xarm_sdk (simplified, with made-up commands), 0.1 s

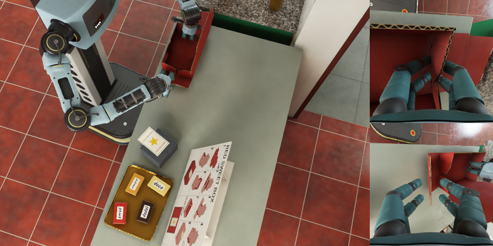R 418 -54 124, -8 52 -85, -12 84 53, 32, tips 19 -24 131, 19 24 131, -19 24 131, -19 -24 131. L 366 276 18, -12 18 -98, -15 97 20, 0, tips 18 7 131, 19 -6 130, -19 -3 129, -19 9 131. Base. Camera 834 -701 1685, -16 31 -94, 89 45 0
right.set_servo_cartesian([417.6, -53.9, 124.3, 148.0, -0.2, -171.8])
right.set_gripper_position(241)
right.move_thumb(18.7, -23.9, 131.0)
right.move_index(18.6, 23.9, 131.1)
right.move_middle(-18.6, 23.9, 131.1)
right.move_ring(-18.6, -24.0, 130.8)
left.set_servo_cartesian([366.1, 276.4, 18.5, 168.6, -4.9, -170.3])
left.set_gripper_position(0)
left.move_thumb(17.7, 6.7, 130.7)
left.move_index(18.6, -5.7, 129.5)
left.move_middle(-18.6, -3.5, 129.3)
left.move_ring(-18.6, 8.9, 130.8)
base.move(0.0, 0.0, 0.0)

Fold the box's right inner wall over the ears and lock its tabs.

right.set_servo_cartesian([421.4, -77.4, 88.9, 137.0, 0.0, -171.8])
right.set_gripper_position(251)
right.move_thumb(18.7, -24.2, 131.0)
right.move_index(18.6, 24.4, 131.4)
right.move_middle(-18.6, 24.6, 131.4)
right.move_ring(-18.6, -24.3, 130.8)
left.set_servo_cartesian([364.9, 276.0, 16.0, 168.7, -5.5, -170.3])
left.move_thumb(18.6, -17.3, 116.7)
left.move_index(19.6, 27.4, 104.5)
left.move_middle(-18.6, 25.5, 109.3)
left.move_ring(-18.6, -25.1, 106.8)
